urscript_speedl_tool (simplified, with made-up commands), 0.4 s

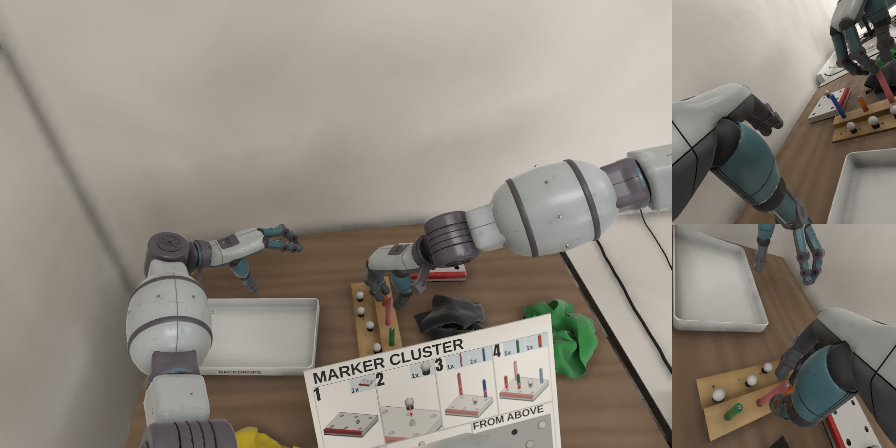R 63 810 664, 0 100 0, -75 0 66, 23, tips 22 37 153, 30 79 155, 6 80 154. L -199 811 771, 42 87 26, -74 49 -46, 119, tips 21 14 152, 30 -130 154, 6 -130 154. Base. Camera 931, -4 66 75, 100 6 0

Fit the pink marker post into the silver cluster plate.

right: speedl(in_tool([0.001, 0.002, 0.085, 0.00, 0.00, 0.00]), a=5)
right: rq_move(215)
right: set_thumb([0.000, 0.000, -0.001])
right: set_index([0.000, 0.000, -0.001])
right: set_middle([0.001, -0.003, 0.000])
left: speedl(in_tool([0.000, 0.000, 0.000, 0.00, 0.00, 0.00]), a=5)
left: rq_move(0)
left: set_thumb([0.000, 0.000, 0.000])
left: set_index([0.000, 0.000, 0.000])
left: set_middle([0.000, 0.000, 0.000])
set_base([0.000, 0.000, 0.000])
